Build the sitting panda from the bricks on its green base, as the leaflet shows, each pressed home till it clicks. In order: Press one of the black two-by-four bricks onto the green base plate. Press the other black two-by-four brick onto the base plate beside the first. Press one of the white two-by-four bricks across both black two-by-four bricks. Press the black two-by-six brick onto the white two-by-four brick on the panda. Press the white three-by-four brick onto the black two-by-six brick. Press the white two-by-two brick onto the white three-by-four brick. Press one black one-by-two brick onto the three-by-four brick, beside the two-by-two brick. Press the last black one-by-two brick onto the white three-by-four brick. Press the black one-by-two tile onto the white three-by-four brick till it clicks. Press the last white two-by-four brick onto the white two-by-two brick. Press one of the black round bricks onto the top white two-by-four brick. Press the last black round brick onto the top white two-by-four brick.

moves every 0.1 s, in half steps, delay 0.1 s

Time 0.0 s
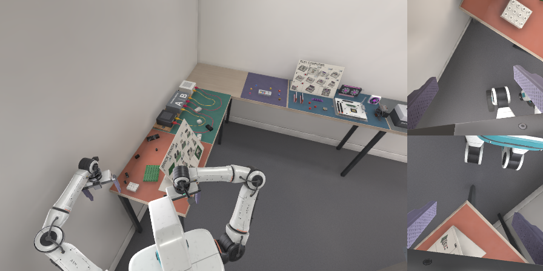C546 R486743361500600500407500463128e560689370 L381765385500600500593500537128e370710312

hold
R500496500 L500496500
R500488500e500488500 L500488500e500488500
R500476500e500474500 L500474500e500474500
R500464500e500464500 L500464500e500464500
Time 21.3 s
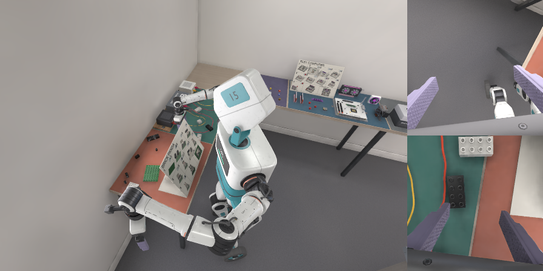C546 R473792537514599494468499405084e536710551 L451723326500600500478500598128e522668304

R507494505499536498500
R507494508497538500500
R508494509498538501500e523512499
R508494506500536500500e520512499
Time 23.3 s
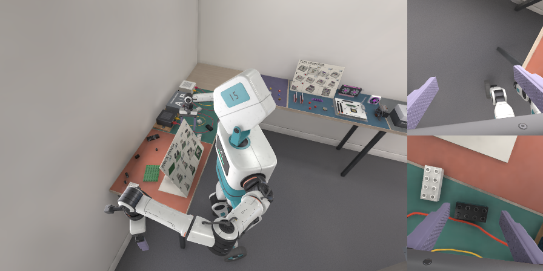C546 R481794543499598483400500508084e556717549 L451723326500600500478500598128e522668304

hold
R504506505
R508518509e506506498
R507534508500502500500e503510497
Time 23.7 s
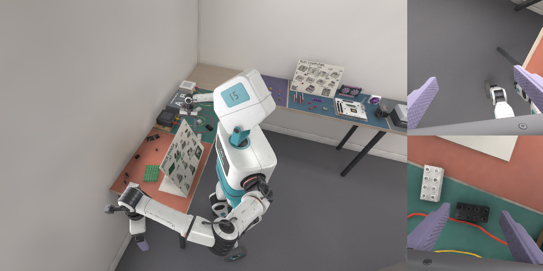C546 R482796543499598483400500508084e556717549 L451723326500600500478500598128e522668304

R503544503500502500460e494508500
R501538502500500500460e497504500
R501524502501500502460
R500512500
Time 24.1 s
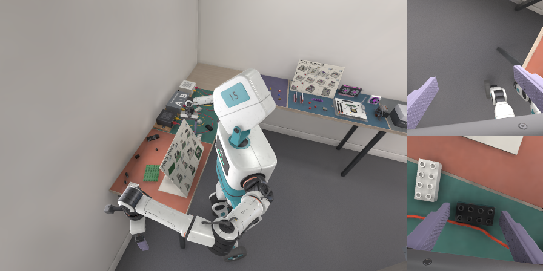C546 R483804544499598482400500509084e556718548 L451723326500600500478500598128e522668304

R500504500500500500500
R500500500499500498460
R500500500500500500490
R500500500500500500490
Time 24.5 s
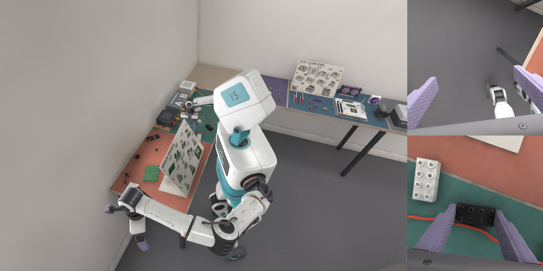C546 R483805544498598482400500509062e556718548 L451723326500600500478500598128e522668304

R500500500500500500490
hold
hold
R500484500
R500466500
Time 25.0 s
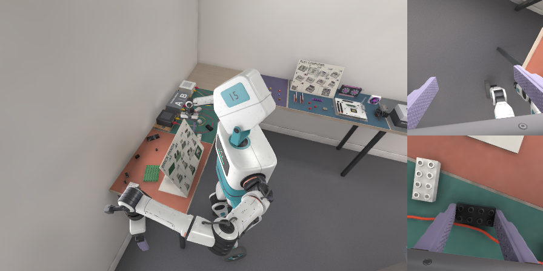C546 R483805544498598483400500509062e556718548 L451723326500600500478500598128e522668304

R500448500e507498499
R494438502e503496500
R470440502e474492507
R445450497500500497500e447486512
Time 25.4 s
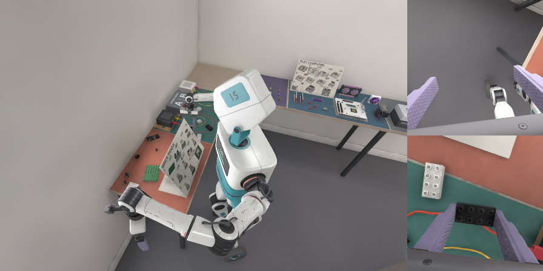C546 R481792545498598483400499509062e558718548 L451723326500600500478500598128e522668304

R425464475e424480513
R416476451500498497500e411470510
R417484434e409468505
R423492423499496498500
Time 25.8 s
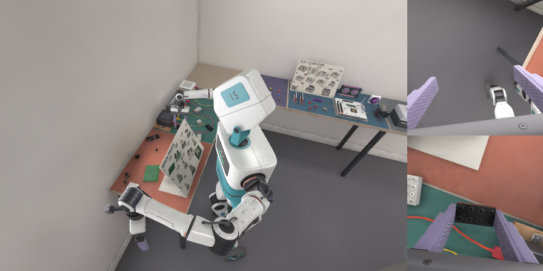C546 R465785537501599483400502508062e542713551 L451723326500600500478500598128e522668304

R431496417
R437500412500496500500
R440500409500496500500
R443502406500496500500
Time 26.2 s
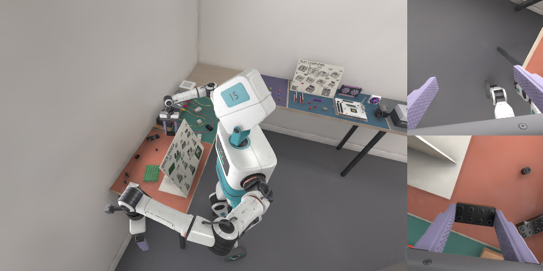C546 R449784518502599483400503505062e522705549 L451723326500600500478500598128e522668304

R449506404498496501500
R453508403497496503500
R455508402498496504500
R456508400500496503500
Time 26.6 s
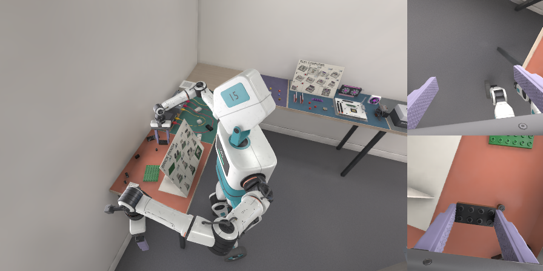C546 R438786497502598483400503502062e503699541 L451723326500600500478500598128e522668304

R459510398500496503500
R462514398498496504500
R468516398e441492440
R470518401e441498435
